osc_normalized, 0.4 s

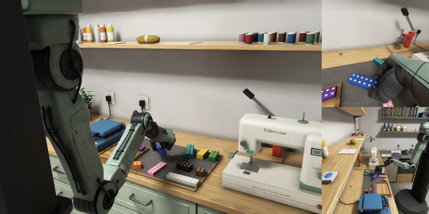R 667 -39 87, 38 33 -87, 64 -76 -1, 16, tips 20 31 149, 21 78 150, 8 54 76, -13 51 68. Base. Camera -400 -419 632, 90 31 -29, 31 -95 -4

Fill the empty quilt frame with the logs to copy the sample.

[-0.011, 0.547, 0.009, 0.024, 0.017, -0.440, 0.98, 0.000, 0.000, 0.000, 0.000, 0.000, 0.000, 0.000, 0.000, 0.000, 0.000, 0.000, 0.000, 0.000, 0.000, 0.000]
